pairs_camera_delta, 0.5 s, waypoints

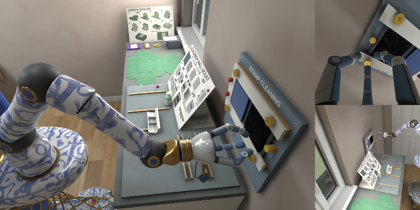R 238 108 544, 99 -10 4, -9 -67 74, 35, tips 0 -25 146, 23 13 147, -22 13 147. Base. Camera 801, -4 -74 -67

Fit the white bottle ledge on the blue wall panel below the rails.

position x=-35 y=-14 z=-17 rotation rx=-0.1 ry=-0.2 rz=+0.0 grip=+1 thumb thumb_x=+0 thumb_y=+0 thumb_z=-1 index index_x=+0 index_y=+0 index_z=+0 middle middle_x=-1 middle_y=+0 middle_z=+0
